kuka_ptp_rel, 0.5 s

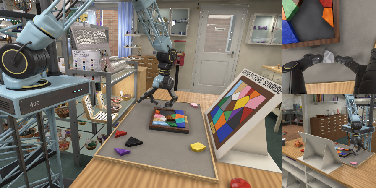R joints -29 40 25 108 -24 39 -120, 475 471 30, -3 -1 -100, -99 -15 3, 36, tips 0 -31 158, 30 124 157, 0 28 160, -30 122 159. Torso joints 527. Camera 797 -408 383, -44 85 -30, 88 47 4

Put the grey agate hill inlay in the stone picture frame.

PTP_REL {A1 -0.14, A2 0.37, A3 -0.14, A4 -0.12, A5 -0.17, A6 -0.22, A7 0.13}
GRIP(35.1)
SET_thumb({thumb_x 0.0, thumb_y 1.4, thumb_z -0.1})
SET_middle({middle_x 0.0, middle_y -1.1, middle_z 0.0})
